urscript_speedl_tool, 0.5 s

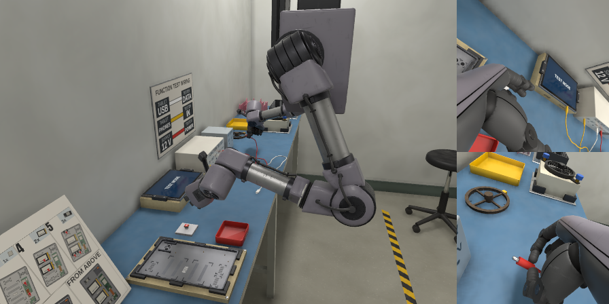R 104 575 1740, -28 96 9, 51 7 85, 0, tips 16 36 108, 22 56 109, 5 45 64, -12 42 58, -28 39 52. L -86 455 940, 23 23 95, 82 -57 -6, 96, tips 15 12 123, 26 -105 124, 5 -106 125, -16 -106 122, -40 -102 103. Base. Camera 1440, -1 35 94, 100 3 0

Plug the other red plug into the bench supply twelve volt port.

speedl(in_tool([0.000, 0.000, 0.000, 0.00, 0.00, 0.00]), a=5) # right
rq_move(254) # right
set_thumb([0.000, 0.000, 0.000]) # right
set_index([0.000, 0.000, 0.000]) # right
set_middle([0.000, 0.000, 0.000]) # right
set_ring([0.000, 0.000, 0.000]) # right
set_little([0.000, 0.000, 0.000]) # right
speedl(in_tool([0.000, 0.000, 0.000, 0.00, 0.00, 0.00]), a=5) # left
rq_move(0) # left
set_thumb([0.000, 0.000, 0.000]) # left
set_index([0.000, 0.000, 0.000]) # left
set_middle([0.000, 0.000, 0.000]) # left
set_ring([0.000, 0.000, 0.000]) # left
set_little([0.000, 0.000, 0.000]) # left
set_base([0.003, -0.007, 0.003])
